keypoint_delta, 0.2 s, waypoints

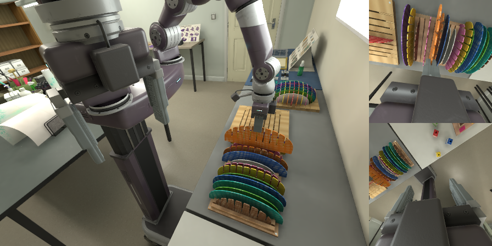R -95 137 189, 0 100 1, -75 0 -66, 94. L 225 421 511, 1 100 0, -45 0 -89, 2. Base. Camera 613, -8 58 81, 99 13 0

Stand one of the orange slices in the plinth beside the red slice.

R500500500 L514465525505499504496499497 B500500500
